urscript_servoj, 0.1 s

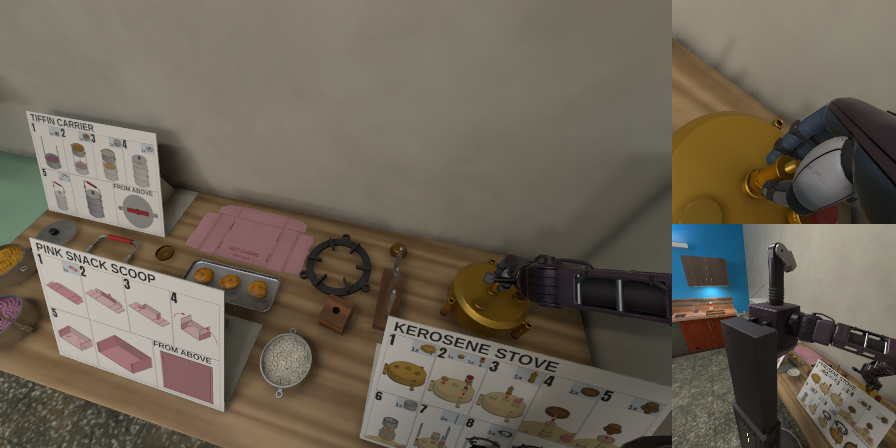R joints 72 72 -122 99 15 -39 108, 424 -400 127, 0 2 -100, 89 -45 -1, 10, tips 12 28 104, 20 50 105, 5 52 105, -8 34 48, -18 34 43. Torso joints 862. Base. Camera 125 -10 757, 62 -5 -78, -8 -100 0
servoj([1.2524, 1.2612, -2.1230, 1.7283, 0.2656, -0.6806, 1.8765])
rq_move(222)
set_thumb([0.012, 0.028, 0.104])
set_index([0.020, 0.050, 0.105])
set_middle([0.005, 0.052, 0.105])
set_ring([-0.008, 0.034, 0.048])
set_little([-0.018, 0.034, 0.043])
set_torso([0.862])
set_base([0.000, 0.000, 0.0000])

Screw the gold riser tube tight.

servoj([1.1977, 1.1663, -2.0185, 1.7361, 0.4587, -1.0574, 2.1464])
rq_move(255)
set_thumb([0.014, 0.042, 0.099])
set_index([0.019, 0.042, 0.103])
set_middle([0.004, 0.045, 0.102])
set_ring([-0.008, 0.035, 0.047])
set_little([-0.018, 0.035, 0.043])
set_base([0.000, 0.000, -0.0002])
